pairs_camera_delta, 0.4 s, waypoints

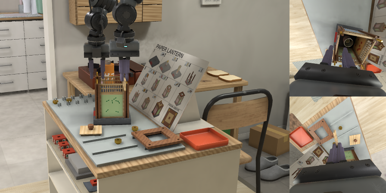R -68 -65 1367, -2 95 30, -99 2 -11, 4. L -183 -83 1582, -1 95 31, 99 -2 11, 31. Base. Camera 1362, 2 -95 -31

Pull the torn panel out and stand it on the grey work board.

R: position x=+0 y=+0 z=+0 grip=-4 | L: position x=-1 y=+54 z=+17 rotation rx=-0.1 ry=+0.0 rz=-0.1 | base forward=+0 left=+0 turn_left=+0.0
